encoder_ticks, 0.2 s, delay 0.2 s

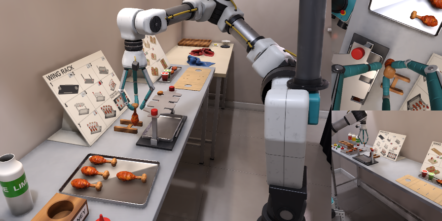R joints 133 31 -105 111 119 -84 71, 539 -56 1006, 0 0 -100, 100 7 0, 24, tips 0 -18 198, 16 8 199, -17 8 199. Torso joints 242. Base. Camera 70 685 1399, 39 -82 -43, -90 -43 0
3563,2398,854,3312,3404,1098,2852,24,0,-18,198,16,8,199,-17,8,199,242,0,0,2048

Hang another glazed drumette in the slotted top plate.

3571,2527,822,3331,3373,1055,2754,10,0,-19,198,12,8,197,-13,8,197,242,0,0,2048
